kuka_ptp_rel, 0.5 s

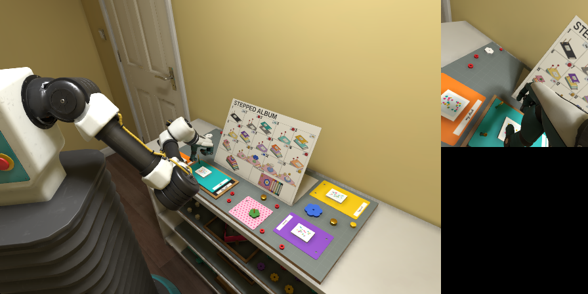R joints -19 38 113 5 -72 70, 349 -434 882, 3 9 -100, 65 -76 -5, 36, tips 15 12 111, 15 82 112, 6 44 74, -10 40 66, -21 39 59. Torso joints 440. Base. Camera -600 -509 1558, 83 -1 -56, -7 -99 -8

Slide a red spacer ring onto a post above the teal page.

PTP_REL {A1 26.83, A2 -20.64, A3 -25.96, A4 -17.24, A5 0.91, A6 -14.91}
GRIP(35.4)
